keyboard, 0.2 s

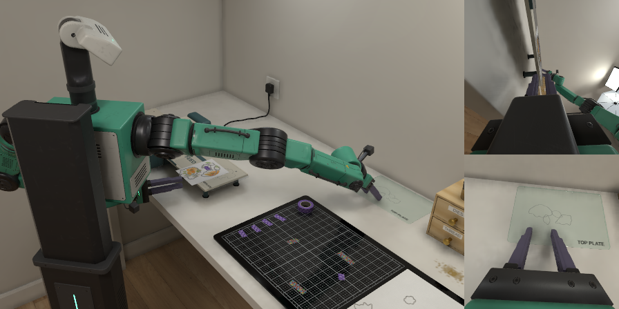R 442 824 1225, 55 75 38, 57 0 -82, 39. L -172 783 1229, 95 0 32, 0 -100 0, 13. Camera 841, 0 49 87, 100 0 0

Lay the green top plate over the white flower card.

R> a9 f1 w1 L> a7 r5 w11 q7
